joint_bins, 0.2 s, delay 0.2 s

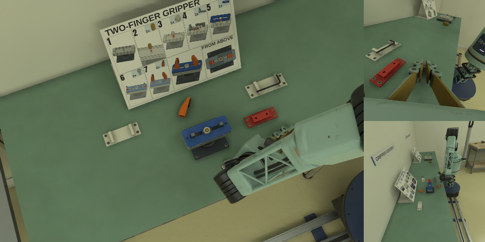R joints -35 61 97 -34 77 -15, 621 185 26, -22 -82 -52, -97 26 0, 9. Torso joints 164. Base. Camera 680 740 1244, 20 -31 -93, -85 -52 -1

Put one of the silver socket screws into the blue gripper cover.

128 126 128 128 128 132 0 128 128 128 128
